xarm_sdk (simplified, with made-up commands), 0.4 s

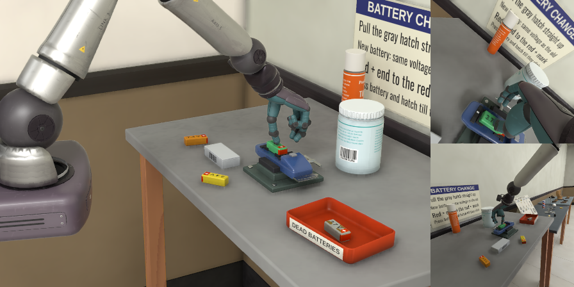R 595 248 1050, -1 0 -100, 95 32 0, 33, tips 15 22 124, 24 70 125, 6 70 126, -10 40 66, -21 39 59. Base. Camera 192 -1206 1633, 15 92 -37, 99 -17 -1
arm.set_servo_cartesian([594.6, 248.0, 1050.2, -179.8, -0.2, 108.8])
arm.set_gripper_position(294)
arm.move_thumb(14.6, 22.0, 123.9)
arm.move_index(24.0, 70.4, 125.2)
arm.move_middle(6.3, 70.1, 125.5)
arm.move_ring(-10.1, 40.4, 66.1)
arm.move_little(-21.2, 39.3, 59.3)
base.move(0.0, 0.0, 0.0)

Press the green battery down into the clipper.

arm.set_servo_cartesian([593.3, 247.2, 1056.6, -179.7, -0.1, 108.8])
arm.set_gripper_position(271)
arm.move_thumb(15.5, 24.5, 124.4)
arm.move_index(23.6, 71.1, 125.2)
arm.move_middle(6.3, 70.1, 125.6)
arm.move_ring(-10.2, 40.4, 66.2)
arm.move_little(-20.8, 39.3, 59.3)
base.move(-0.1, -0.1, 0.0)
